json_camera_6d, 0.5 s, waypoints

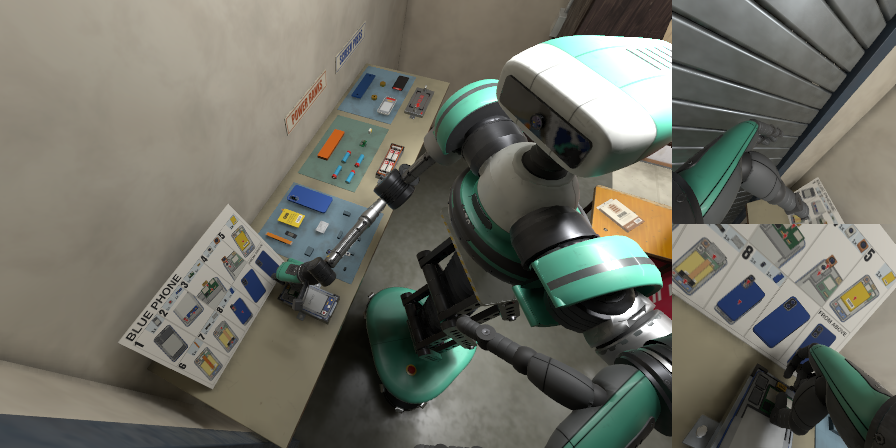R -152 198 1043, -7 52 85, -90 -40 17, 13, tips 17 27 106, 18 65 108, 7 44 68, -10 41 60, -22 41 54. L 100 140 281, -81 -12 58, 47 -72 51, 96, tips 15 12 123, 21 -106 124, 4 -106 125, -13 -107 122, -28 -104 102. Base. Camera 1000, -2 -55 -83
{"right": {"position": [-0.152, 0.198, 1.043], "rotation": [-0.426, 0.756, -0.497, -0.902, -0.398, 0.167], "gripper": 0.013, "thumb": [0.017, 0.027, 0.106], "index": [0.018, 0.065, 0.108], "middle": [0.007, 0.044, 0.068], "ring": [-0.010, 0.041, 0.060], "little": [-0.022, 0.041, 0.054]}, "left": {"position": [0.100, 0.140, 0.281], "rotation": [-0.357, -0.682, -0.638, 0.471, -0.722, 0.508], "gripper": 0.096, "thumb": [0.015, 0.012, 0.123], "index": [0.021, -0.106, 0.124], "middle": [0.004, -0.106, 0.125], "ring": [-0.013, -0.107, 0.122], "little": [-0.028, -0.104, 0.102]}, "base": [0.000, 0.000, 0.000]}

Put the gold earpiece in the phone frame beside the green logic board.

{"right": {"position": [-0.152, 0.199, 1.043], "rotation": [-0.426, 0.756, -0.497, -0.902, -0.398, 0.167], "gripper": 0.052, "thumb": [0.012, -0.003, 0.118], "index": [0.015, 0.084, 0.116], "middle": [0.007, 0.044, 0.074], "ring": [-0.010, 0.041, 0.065], "little": [-0.022, 0.040, 0.059]}, "left": {"position": [0.100, 0.141, 0.281], "rotation": [-0.357, -0.682, -0.638, 0.471, -0.722, 0.508], "gripper": 0.096, "thumb": [0.015, 0.012, 0.123], "index": [0.021, -0.106, 0.124], "middle": [0.004, -0.106, 0.125], "ring": [-0.013, -0.107, 0.122], "little": [-0.028, -0.104, 0.102]}, "base": [0.000, 0.000, 0.000]}
